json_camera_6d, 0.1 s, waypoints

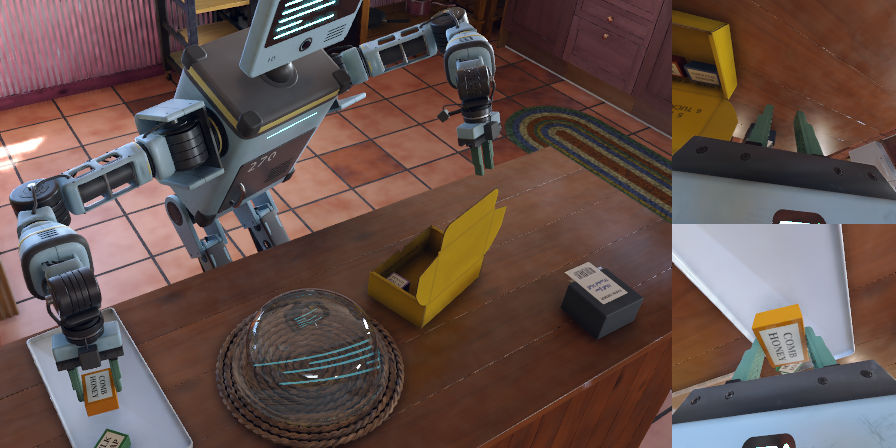R -429 298 1248, 4 89 46, 93 -20 30, 54. L 355 -136 1649, 21 88 42, 68 -44 58, 30. Base. Camera 1104, 5 -78 -63
{"right": {"position": [-0.429, 0.298, 1.248], "rotation": [-0.358, -0.413, 0.837, 0.933, -0.198, 0.301], "gripper": 0.054}, "left": {"position": [0.355, -0.136, 1.649], "rotation": [-0.699, -0.161, 0.697, 0.683, -0.440, 0.583], "gripper": 0.030}, "base": [0.000, 0.000, 0.000]}

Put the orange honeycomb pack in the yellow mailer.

{"right": {"position": [-0.428, 0.290, 1.242], "rotation": [-0.366, -0.410, 0.836, 0.930, -0.196, 0.311], "gripper": 0.053}, "left": {"position": [0.355, -0.136, 1.649], "rotation": [-0.699, -0.161, 0.697, 0.683, -0.440, 0.583], "gripper": 0.030}, "base": [0.000, 0.000, 0.000]}
